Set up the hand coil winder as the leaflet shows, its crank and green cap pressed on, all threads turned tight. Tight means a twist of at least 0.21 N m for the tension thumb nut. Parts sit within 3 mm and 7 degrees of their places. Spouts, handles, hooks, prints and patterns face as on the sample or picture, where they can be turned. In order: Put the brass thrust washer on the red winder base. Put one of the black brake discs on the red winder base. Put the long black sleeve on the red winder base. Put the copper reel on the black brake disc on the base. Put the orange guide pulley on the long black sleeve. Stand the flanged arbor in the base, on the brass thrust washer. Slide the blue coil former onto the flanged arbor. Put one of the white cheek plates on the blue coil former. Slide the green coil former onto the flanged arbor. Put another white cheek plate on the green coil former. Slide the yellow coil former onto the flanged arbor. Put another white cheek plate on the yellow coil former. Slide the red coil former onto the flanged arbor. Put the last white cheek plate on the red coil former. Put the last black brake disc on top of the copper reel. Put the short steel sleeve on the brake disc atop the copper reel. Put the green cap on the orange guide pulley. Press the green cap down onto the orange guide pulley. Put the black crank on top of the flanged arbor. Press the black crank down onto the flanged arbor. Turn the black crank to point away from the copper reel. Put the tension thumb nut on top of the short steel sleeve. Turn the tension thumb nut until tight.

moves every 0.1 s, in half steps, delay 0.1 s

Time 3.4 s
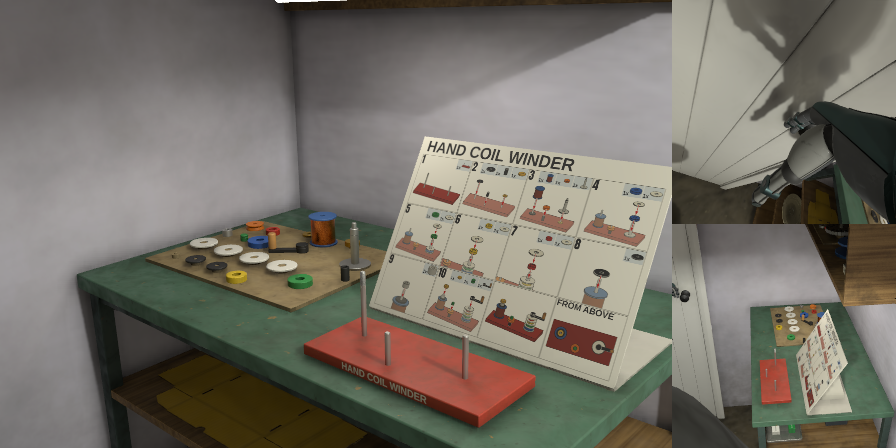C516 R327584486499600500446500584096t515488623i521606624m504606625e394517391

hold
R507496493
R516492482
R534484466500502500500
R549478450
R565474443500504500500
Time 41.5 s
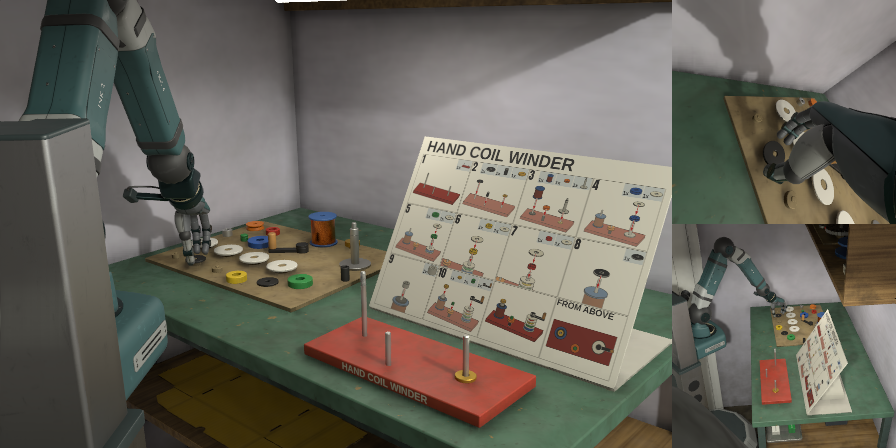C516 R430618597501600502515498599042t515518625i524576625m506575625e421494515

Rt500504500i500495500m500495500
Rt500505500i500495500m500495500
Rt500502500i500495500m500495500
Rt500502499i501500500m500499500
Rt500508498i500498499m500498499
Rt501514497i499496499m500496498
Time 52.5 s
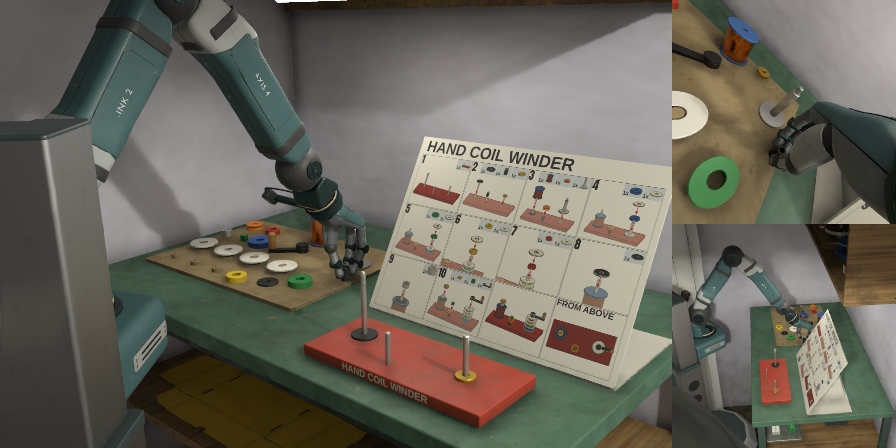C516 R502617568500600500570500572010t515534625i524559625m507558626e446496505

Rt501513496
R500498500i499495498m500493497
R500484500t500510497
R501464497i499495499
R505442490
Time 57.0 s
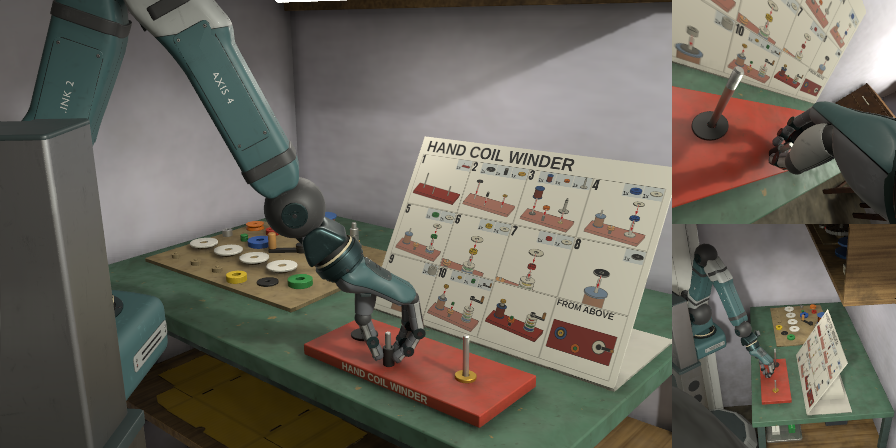C516 R516614480500600500600500505010t516534625i524559625m506559626e441486473

Rt500492499i500509500m500509499
Rt500494500i500506501m500507500
Ri500503500m500504500
hold
Rm500499500
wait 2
R500482500
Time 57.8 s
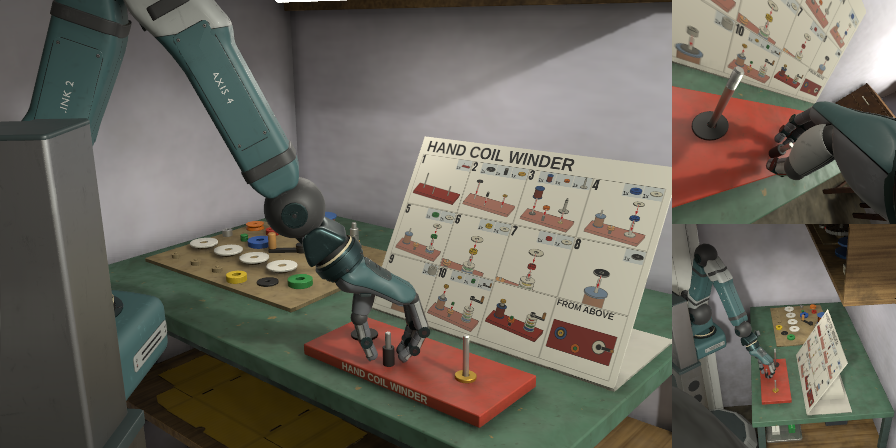C516 R516614480500600500600500505026t515526625i524567625m506567625e441486473

R500460500t500501500
R497432499
R498410501t500495500i500506501m500506500
R499400509500498500500t500482500i500518501m500518500
R496398520500494500500t500476500i500523500m500524500
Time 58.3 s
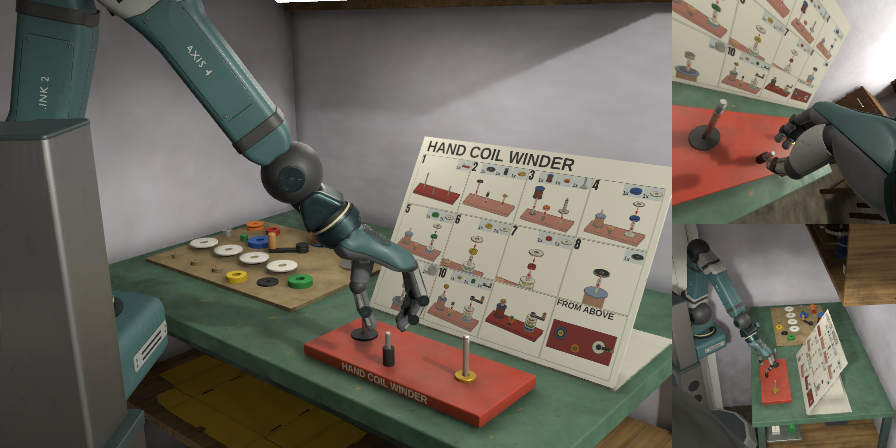C516 R516600480500600500600500505027t515526625i524568625m506568625e427483472

R494418544500488500500
R490442569501480502500
R486470591501474502500
R485494606500470500500
R483508613500470500500
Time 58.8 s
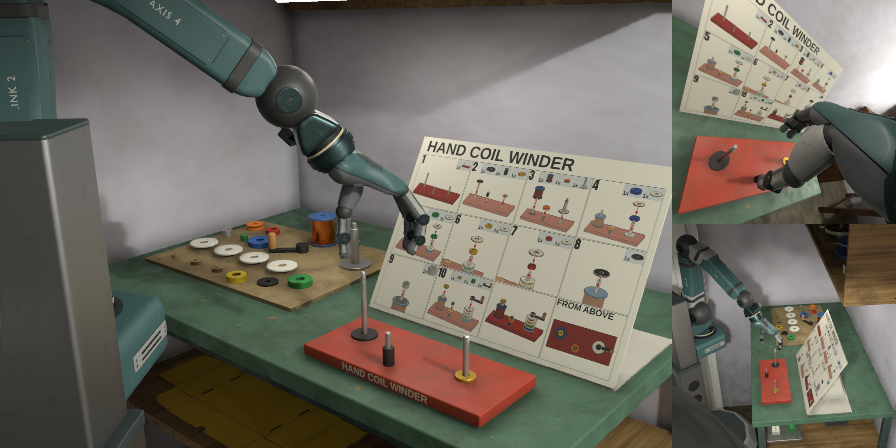C516 R513581494500600500598500519073t515502625i524591625m506591625e412482471

R480514616502470499500
R480516616502472499500
R479516619503472501500
R479516619501472502500
R481514618502472499500
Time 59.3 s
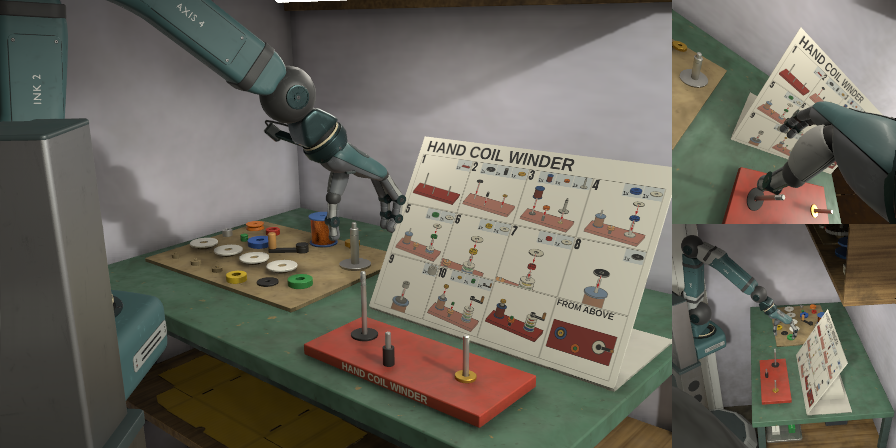C516 R509583524500600500589500546074t515502625i524591625m506591625e419482474

R479516619502474499500
R478516617502476499500
R478516615502478499500
R478516615502478499500
R478516617502480499500
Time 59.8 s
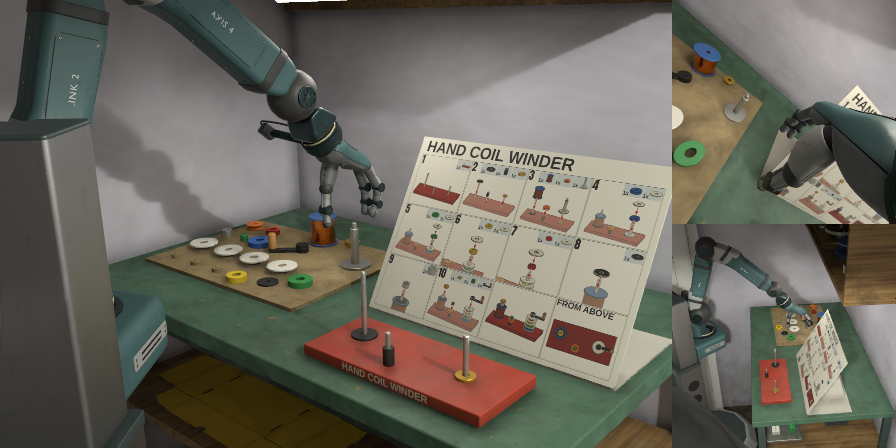C516 R504587554500600500575500566074t515502625i524591625m506591625e429484485

R478516615501480502500
R478516615501482502500
R478516615502482499500
R479516613502484499500
R479516613502486499500
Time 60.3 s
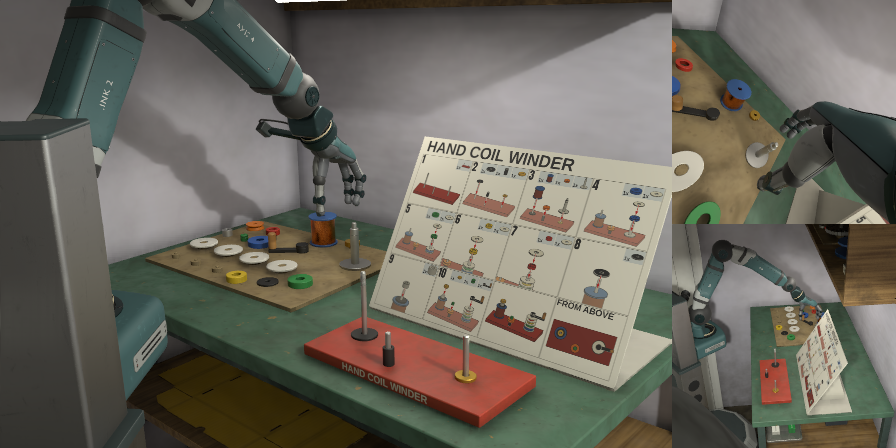C516 R499590584500600499562501578074t515502625i524591625m506591625e438491501

R479518613502486499500
R479520613502486499500
R481528606502488499500
R485534592502490499500
R489538561502494499500
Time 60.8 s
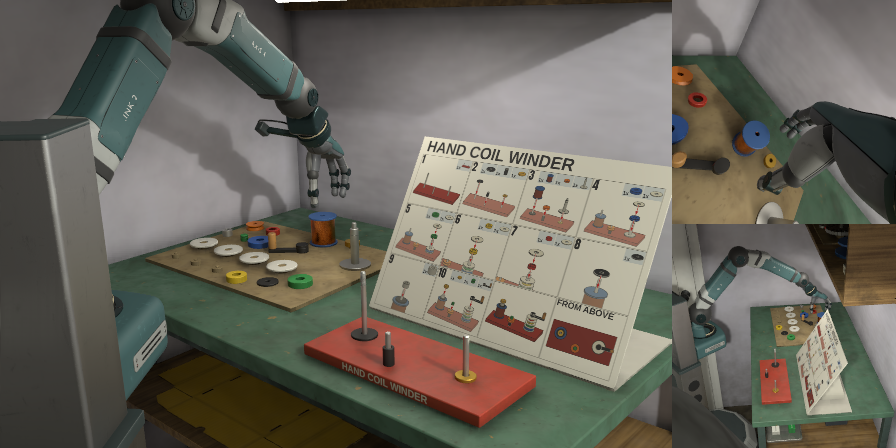C516 R494595614500600499551501586074t515502625i524591625m506591625e442503520

R493536530
R496522512
hold
hold
hold
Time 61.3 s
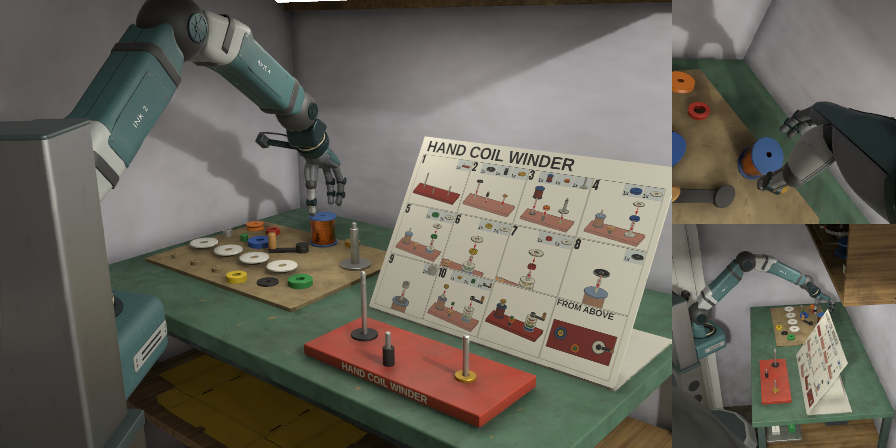C516 R493601623500600500549500587074t515502625i524591625m506591625e444509526

R496516501500498500500
R494532502
R496546501
R497552499t500503500i500494500m500495500
R499544498
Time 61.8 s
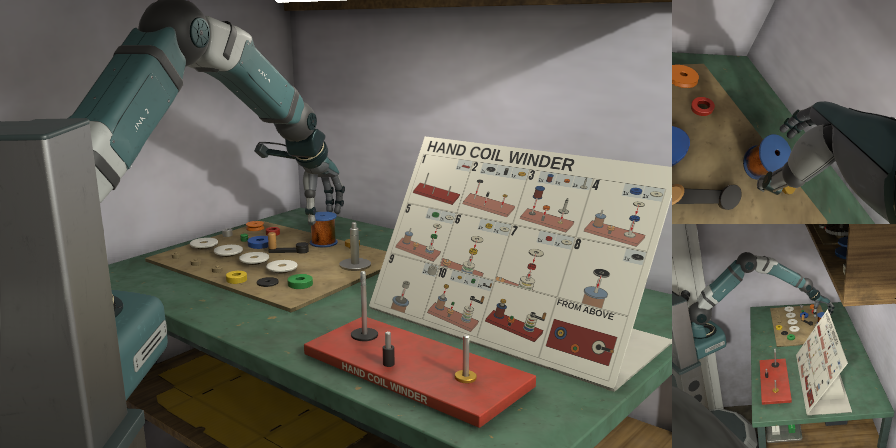C516 R492608623500600500548500588074t515502625i524591625m506591625e445512528

R500532500t500503500i500494500m500495500
R500516500t500503500i500494500m500495500
Rt500503500i500494500m500495500
Rt500503500i500495500m500495500
R500500500t500503500i500495500m500495500
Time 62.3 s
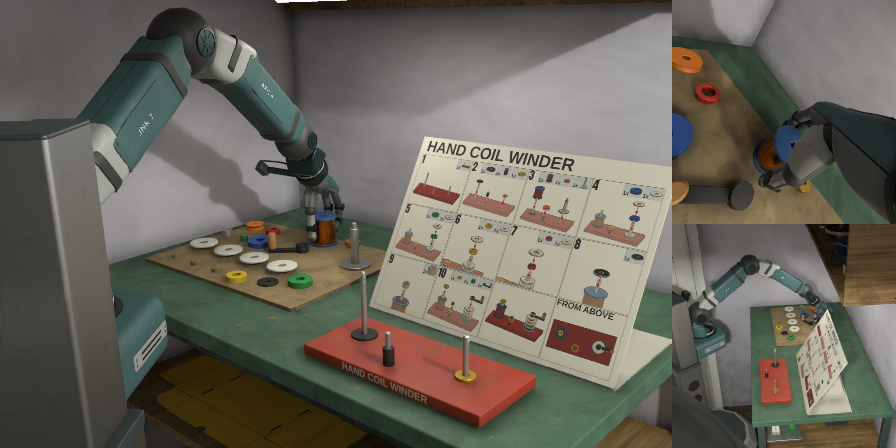C516 R492615623500600500548500588061t516506625i524581625m506584625e446514530

Rt500504500i500495500m500495500
Ri500495500m500495500
Rt500504500i500495500m500495500
Rt500504500i500501500m500495500
Rt500505500i500501500m500495500
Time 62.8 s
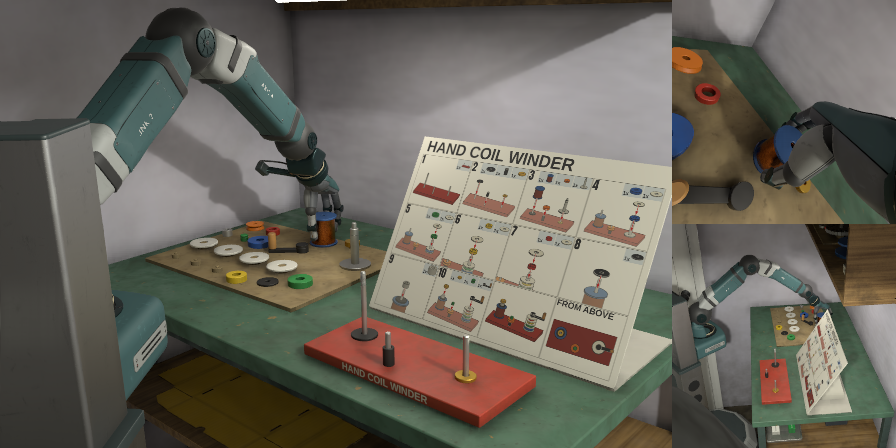C516 R492615623500600500548500588050t516511625i524575625m506576625e446515531

Rt500505500m500499500
Ri500498500m500498499
Rt500514498i499492499m500493498
Rt501524495i499488498m500487496
Rt501527493i498487497m500486495
Rt502529493i498485497m500484495
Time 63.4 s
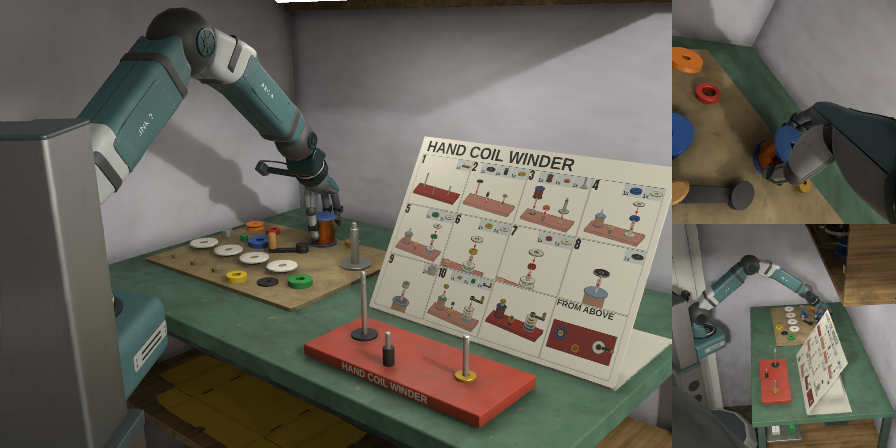C516 R492615623500600500548500588043t516515625i524573625m506574625e446514531

hold
R500496500
R500482500
R501466497
R501444489
R499432473500502500500
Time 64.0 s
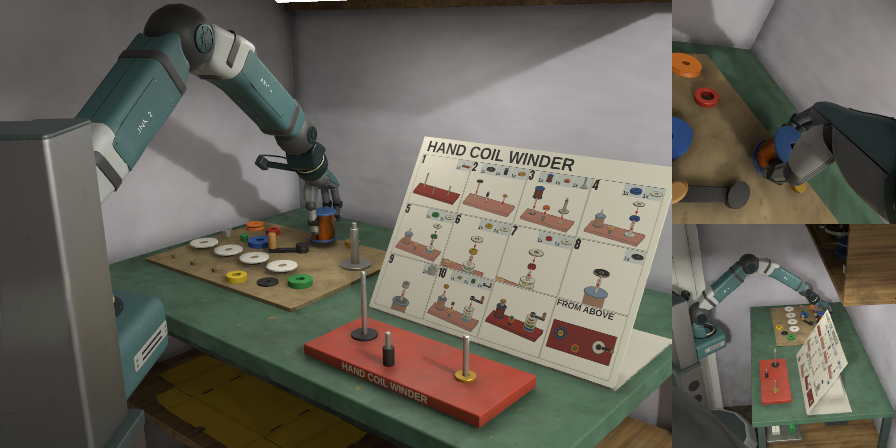C516 R492611622500600500548500588042t516515624i524572625m507573625e445513529

R495440442500504500500
R495456415500506500500
R496466400500508500500
R500472392500510500500
R501474392498512501500
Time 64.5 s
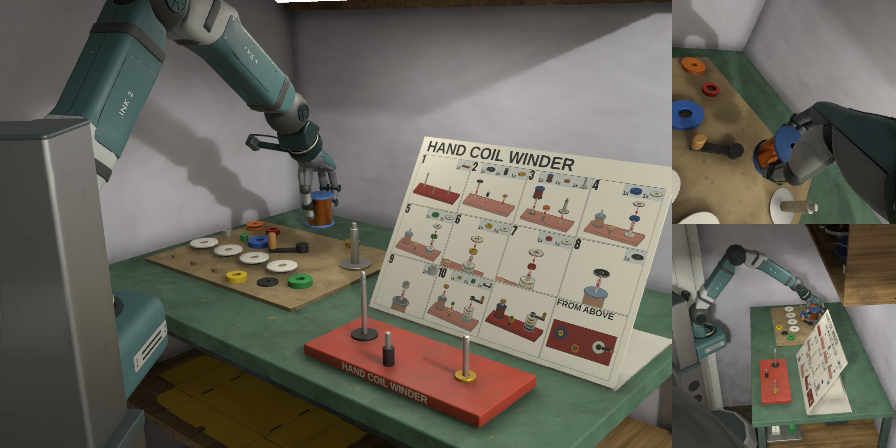C516 R491599602500600501553499585042t516515624i524572625m507573625e440499515

R503472391498512501500
R507472390498514501500
R510472391498516501500
R512472392498516501500
R516474391498518501500
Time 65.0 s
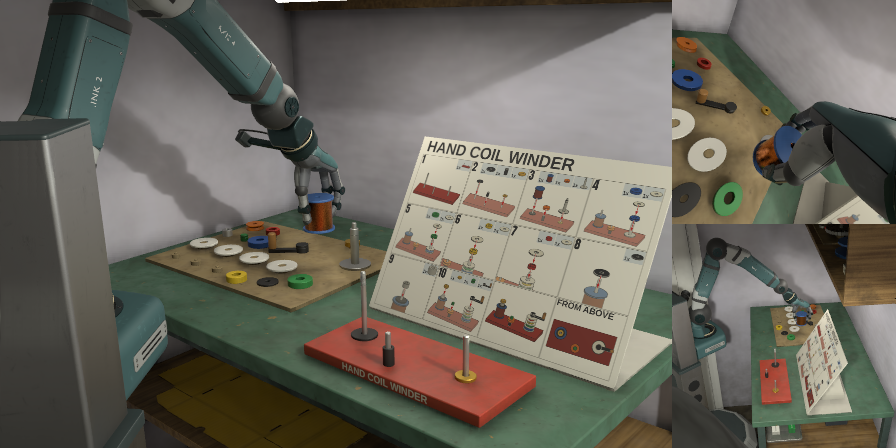C516 R492592573500600501563500577042t516515624i524572625m507573625e433487495

R520472390498520501500
R520472392500522500500
R524472390500524500500
R526472390498524501500
R529472391498526501500
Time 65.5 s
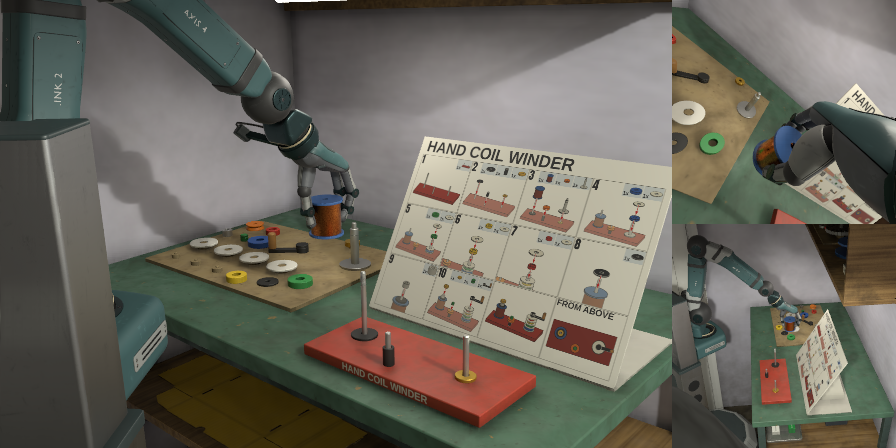C516 R496585544500600501578499563042t516515624i524572625m507573625e422482478

R533474392498528501500
R535474391498528501500
R537472392497528499500
R536474395498528501500
R536478406498526501500
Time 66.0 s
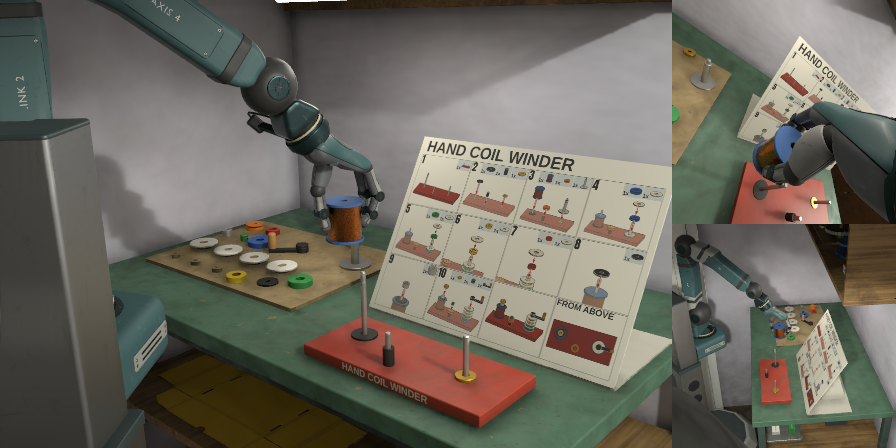C516 R504579517500600501591500541042t516515624i524572625m507573625e411482470

R529488429499520498500
R518500454499512498500
R510502473498506501500
hold
hold
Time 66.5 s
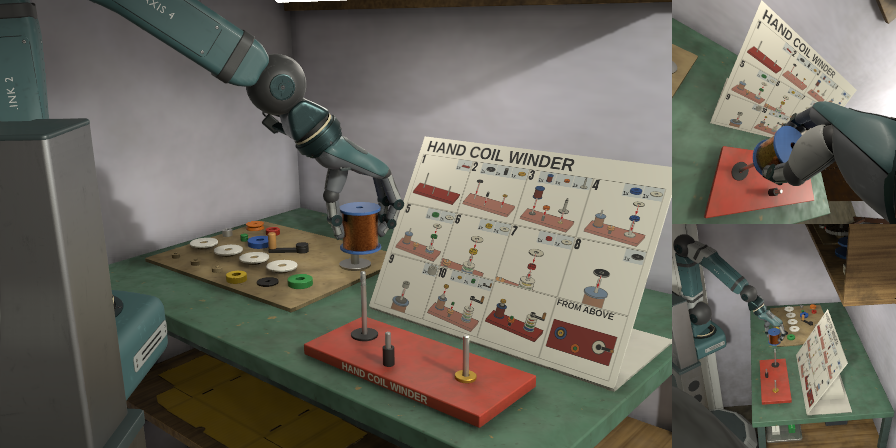C516 R509578504500600500596500528042t516515624i524572625m507573625e409482470

hold
hold
hold
R501518502
R499540504
R499542504
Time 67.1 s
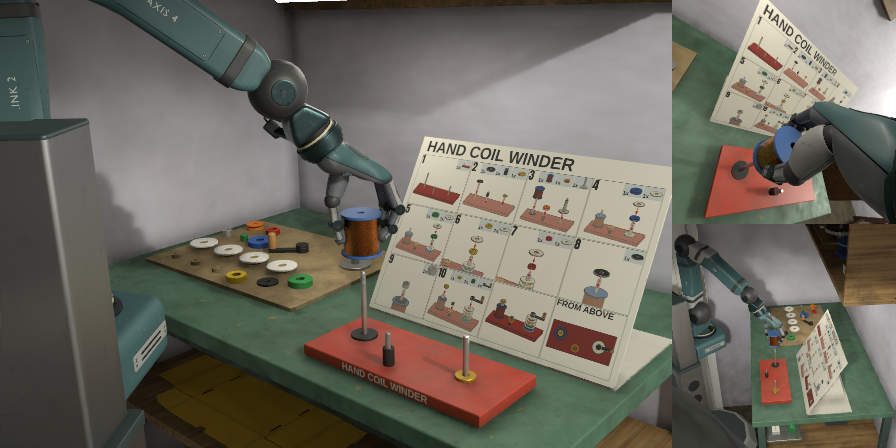C516 R509581504500600500596500528042t516515624i524572625m507573625e410482470

R500532500
R499530498
R498538501
R500548500
R500556500
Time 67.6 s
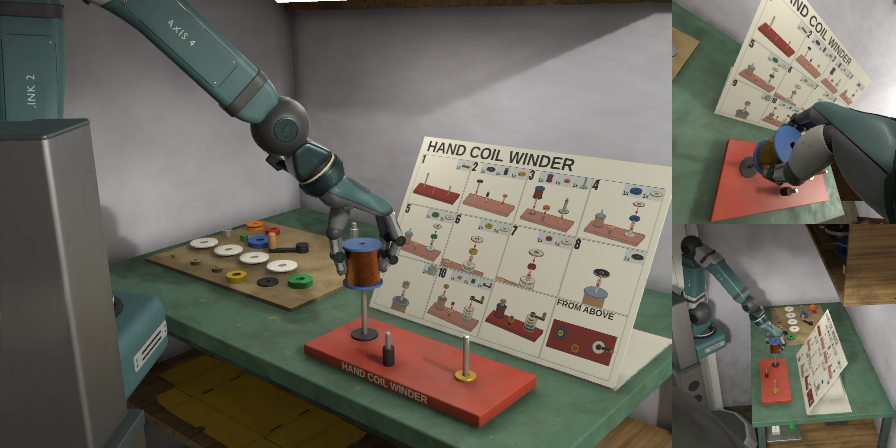C516 R509593504500600500596500529042t515516624i524572625m507573625e418482473

R498560501
R498560501
R500552500
R498542501t502522496i499490498m499488497
R498522501t500508499i500497499m500496499
